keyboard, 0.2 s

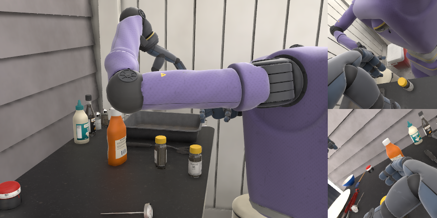R 171 301 1011, -38 24 -89, -91 7 41, 66, tips 17 0 106, 26 81 107, 7 81 107. L 12 165 915, 0 100 0, -95 0 -31, 62, tips 17 -1 106, 26 -79 107, 7 -79 107. Camera 488, 0 26 97, 100 -1 0

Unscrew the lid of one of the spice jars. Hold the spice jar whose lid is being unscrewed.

R> a5 f39 s1 k1 e10 j2 L> d9 f16 w6 e13
